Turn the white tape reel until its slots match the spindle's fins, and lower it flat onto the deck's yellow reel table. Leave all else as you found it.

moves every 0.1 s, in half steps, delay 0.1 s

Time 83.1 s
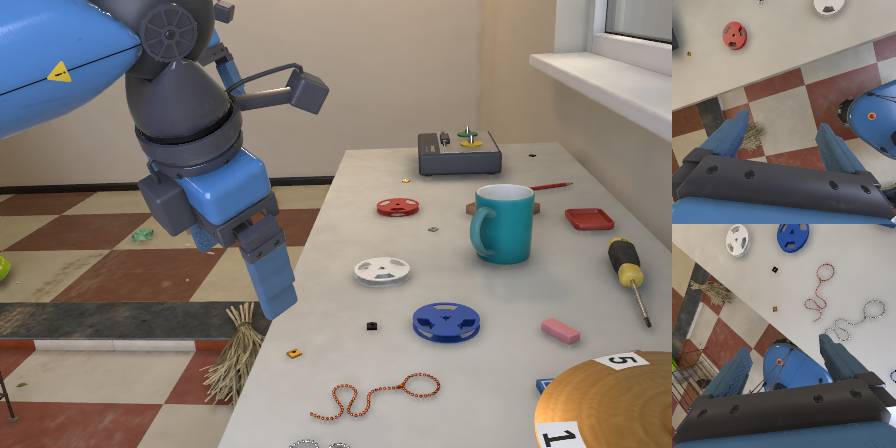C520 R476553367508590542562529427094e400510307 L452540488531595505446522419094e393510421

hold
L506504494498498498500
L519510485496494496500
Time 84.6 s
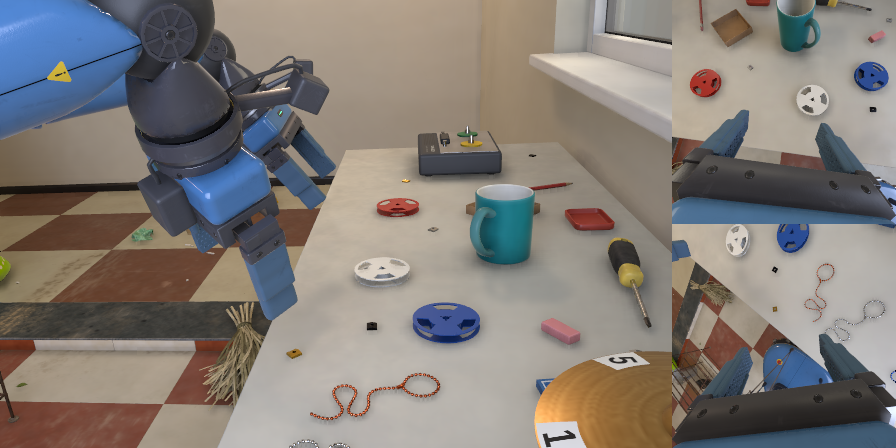C520 R476553367508590542562529427094e400510307 L495564453562578504491512401094e389511411

L567534445487480483500
L560532451487482485500
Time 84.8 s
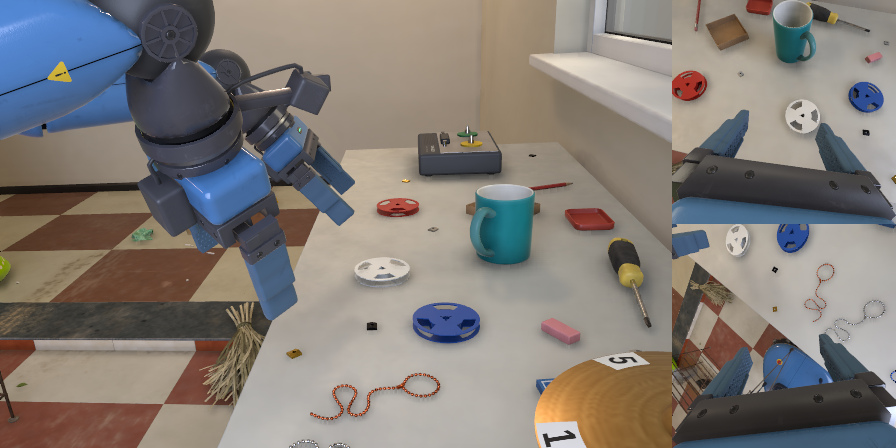C520 R476553367508590542562529427094e400510307 L500567449565576505497509400094e390511411

L550526460491484488500
L537518472492488492500
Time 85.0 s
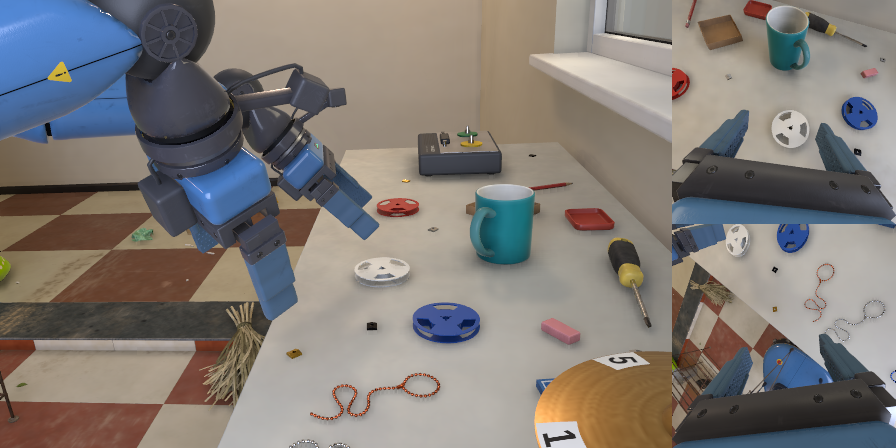C520 R476553367508590542562529427094e400510307 L507570444569572506504504400094e393511412

L523510481494492494500
L515506489496494496500
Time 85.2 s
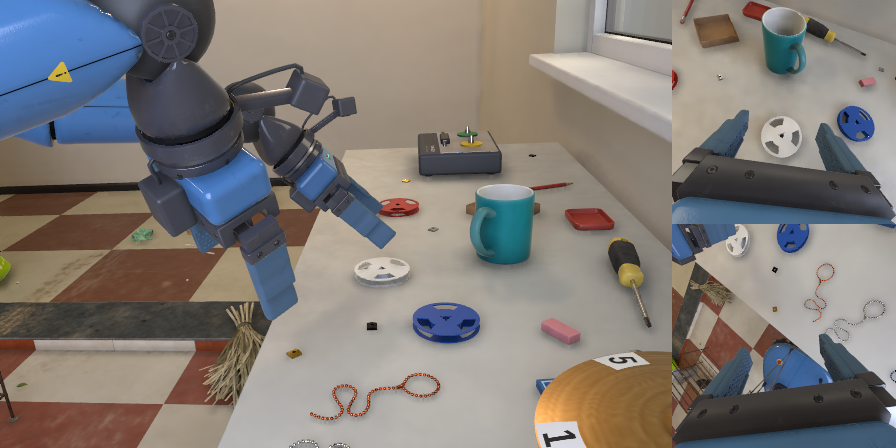C520 R476553367508590542562529427094e400510307 L511572441570571507508502400094e395511412

L506504494
L504500496
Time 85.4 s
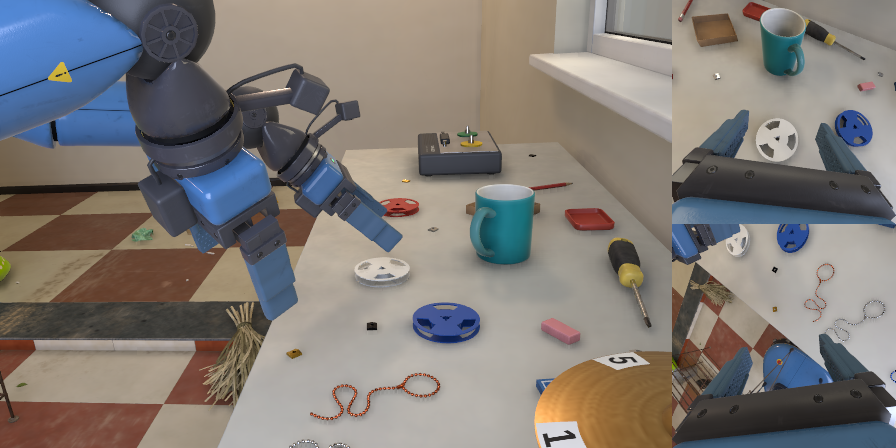C520 R476553367508590542562529427094e400510307 L512573440571570508511500401094e397511412

hold
hold
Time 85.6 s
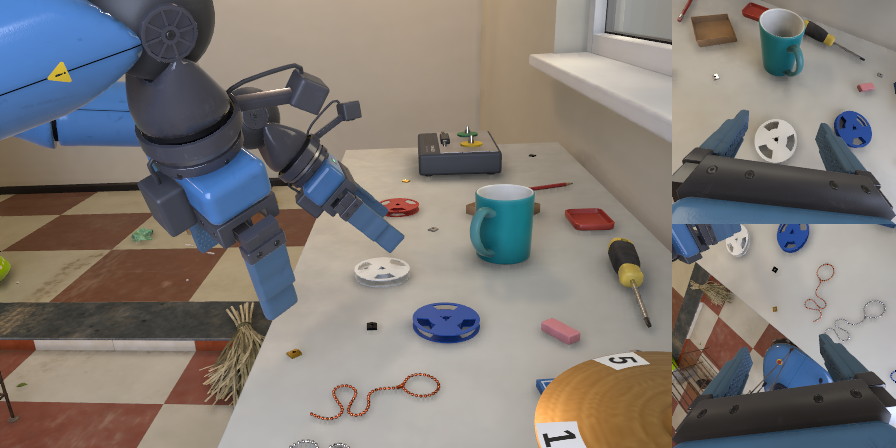C520 R476553367508590542562529427094e400510307 L512573440571570508510500401094e397511412

L500500500
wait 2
L500508502
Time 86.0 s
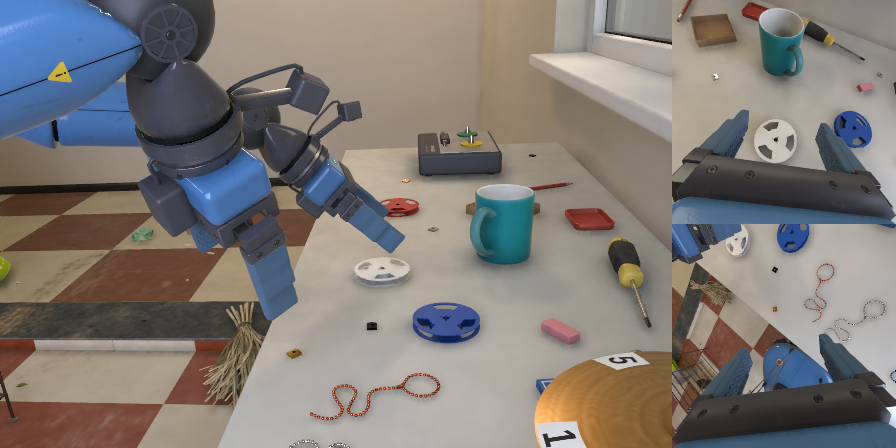C520 R476553367508590542562529427094e400510307 L512573440571570508510500401094e397511412

L500518502
L500522502
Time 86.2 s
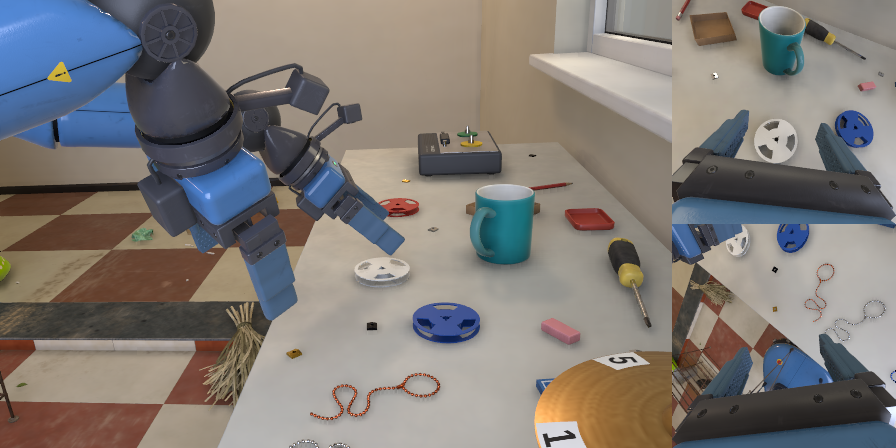C520 R476553367508590542562529427094e400510307 L512574440571570508510500401094e397511412

L500520504
L498520504
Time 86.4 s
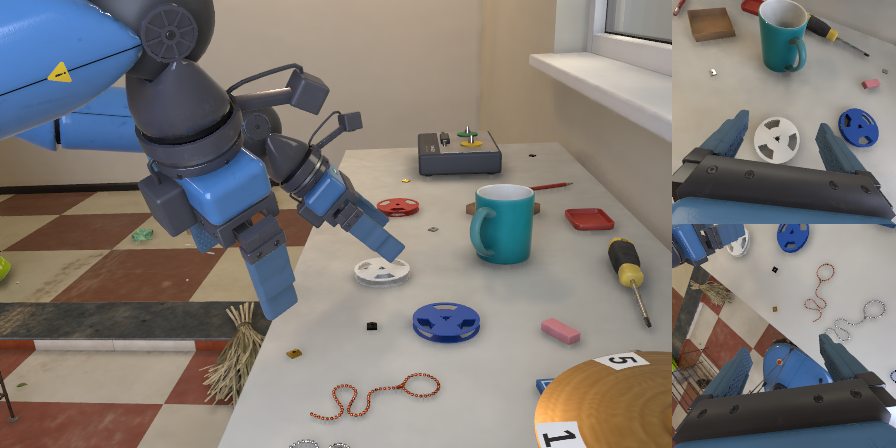C520 R476553367508590542562529427094e400510307 L512577440571570508510500401094e398510412

L498520502
L498522502
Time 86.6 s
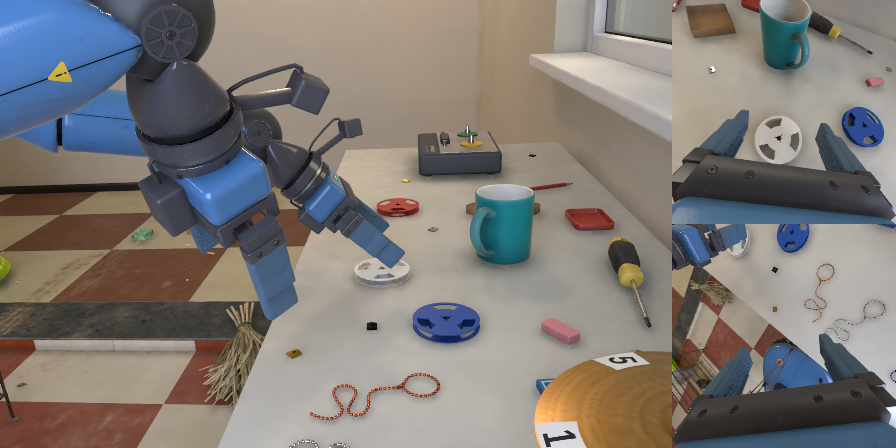C520 R476553367508590542562529427094e400510307 L512579440571570508510500401094e399510413

L500520502
L500520502
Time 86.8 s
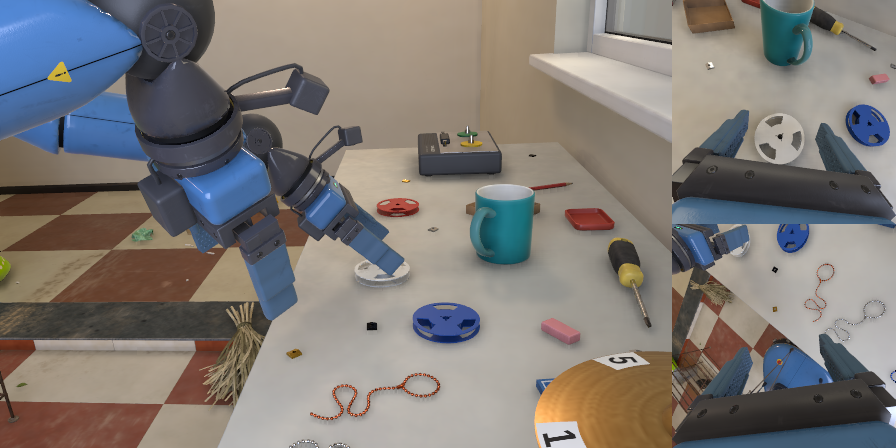C520 R476553367508590542562529427094e400510307 L512582441571570508510500401094e400510413

L500520502
L500518500
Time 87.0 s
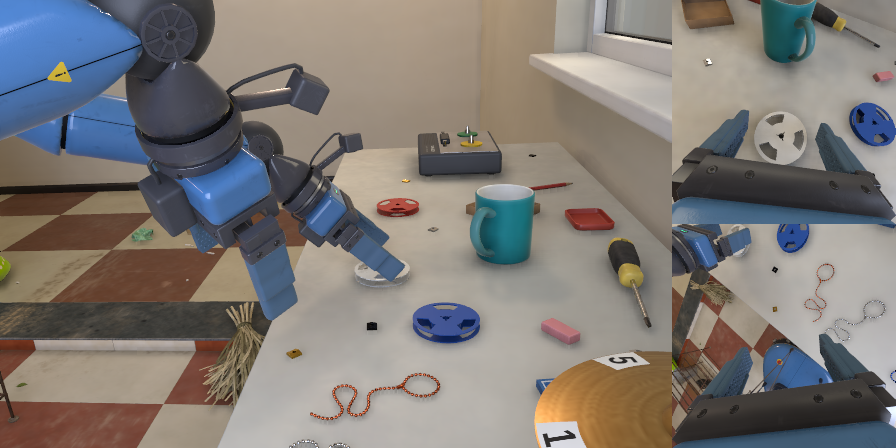C520 R476553367508590542562529427094e400510307 L512584441571570508510500401094e401510414

L498516500
hold
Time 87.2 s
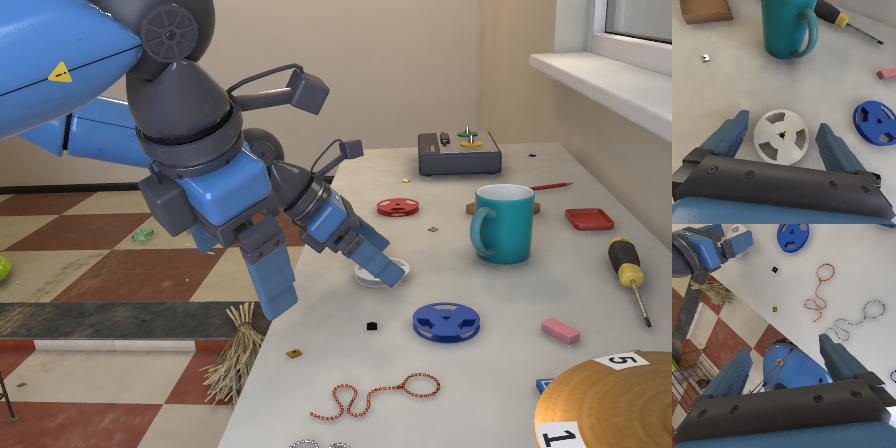C520 R476553367508590542562529427094e400510307 L512586441571570508510500401094e402510414

L500502500
hold
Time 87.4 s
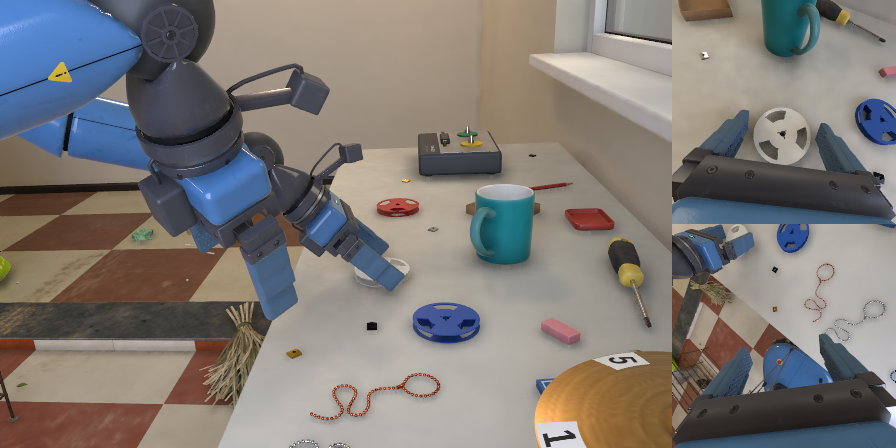C520 R476553367508590542562529427094e400510307 L512587441571570508510500401094e402510414

L500500500500500498477
hold
hold
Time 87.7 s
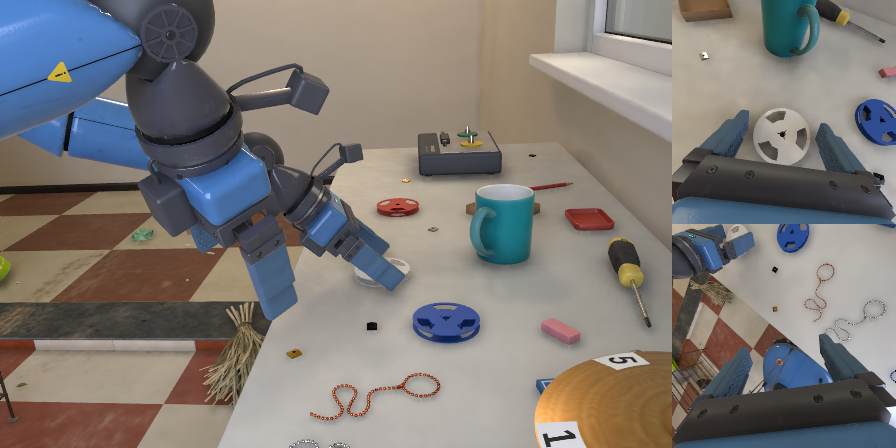C520 R476553367508590542562529427094e400510307 L512587441572569508510500401094e402509414

hold
hold
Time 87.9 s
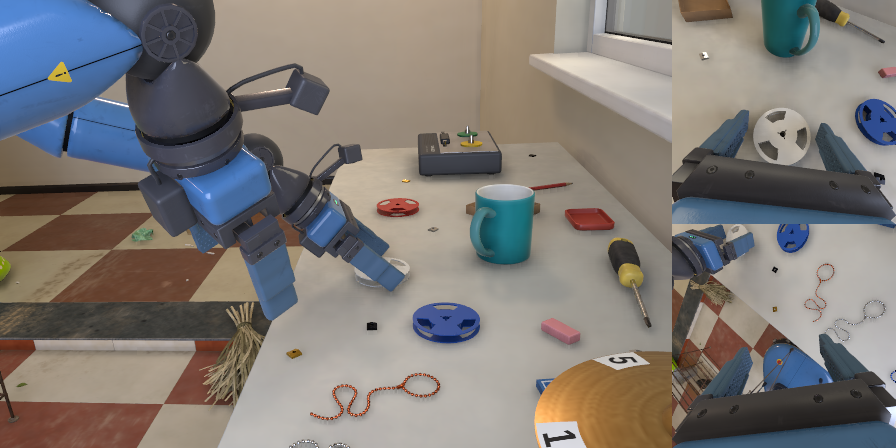C520 R476553367508590542562529427094e400510307 L512587441572569508510500401091e402510414

hold
hold
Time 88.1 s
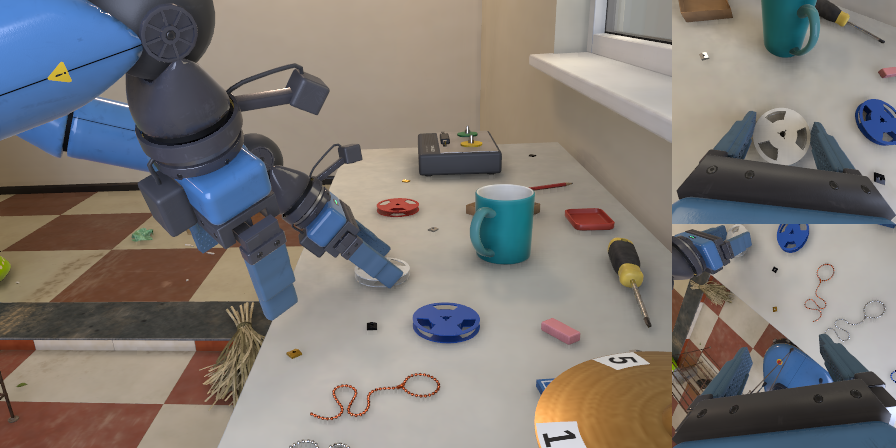C520 R476553367508590542562529427094e400510307 L512587441572569508510500401075e402510414

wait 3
L500482500
L498464500
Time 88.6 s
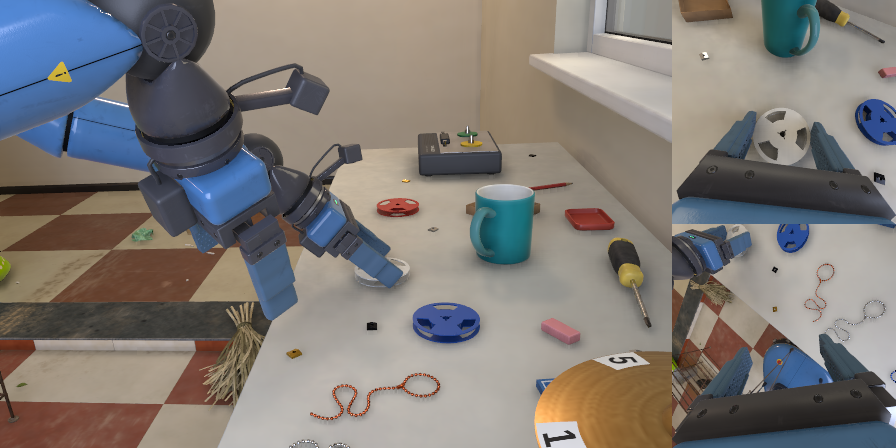C520 R476553367508590542562529427094e400510307 L512586441572569508510500401075e401510414

L490446500498506502500
L484428499498512500500
